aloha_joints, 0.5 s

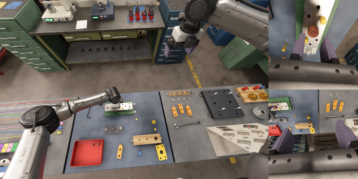R joints 108 49 -95 96 103 -97 48, 536 -275 1377, 0 0 -100, 0 -100 0, 94. L joints 66 22 -100 89 67 -72 -24, 485 65 986, 0 0 -100, 99 -11 0, 36. Torso joints 562. Base. Camera 223 -12 1692, 45 -9 -89, -19 -98 0
[1.159, 0.389, -1.743, 1.558, 1.177, -1.256, -0.414, 0.38, 1.889, 0.847, -1.659, 1.682, 1.796, -1.697, 0.839, 1.00, 0.562, 0.000, 0.000, 0.000]

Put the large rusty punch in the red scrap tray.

[1.136, 0.379, -1.750, 1.526, 1.162, -1.234, -0.425, 0.42, 1.889, 0.847, -1.659, 1.682, 1.796, -1.697, 0.839, 1.00, 0.562, 0.000, 0.000, 0.000]
